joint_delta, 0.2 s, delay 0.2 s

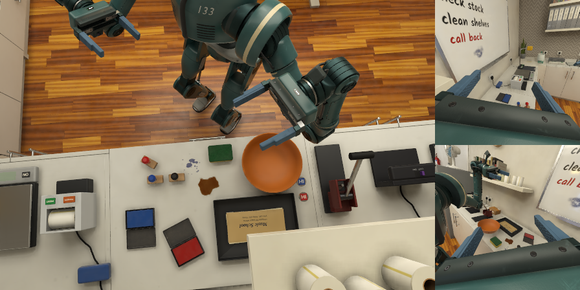R joints 36 19 -1 132 -81 80 -37, 339 -60 432, 7 100 -7, 91 -3 42, 110. L joints 21 58 59 135 -83 88 -2, 315 356 532, 92 -39 -9, -40 -87 -28, 110. Torso joints 437. Camera 483 402 1080, -15 -13 -98, -64 77 0

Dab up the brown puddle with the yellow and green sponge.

R501500500500500500500500 L427434504512498590431496
